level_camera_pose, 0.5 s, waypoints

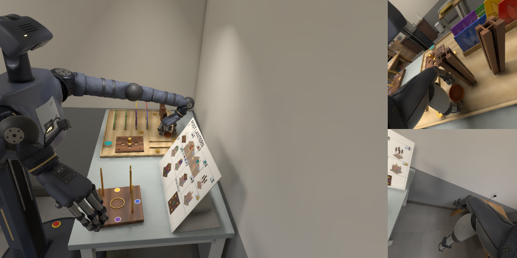R -212 493 418, 0 100 0, 96 0 -27, 96, tips 15 -12 123, 21 106 124, 4 106 125, -13 107 122, -28 104 102. L -70 790 1294, 0 100 0, 94 0 34, 56, tips 15 -11 124, 24 -82 126, 6 -82 125, -10 -40 66, -21 -39 59. Base. Camera 817, 6 50 86, 99 -11 0
R447623355500600500596500473096t500500500i500500500m500500500r500500500l500500500 L483697573500600500594500534056t500500500i500500500m500500500r500500500l500500500 B500500500

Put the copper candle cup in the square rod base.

R447625354 L483699573500600501594500534055t500499500r500500499
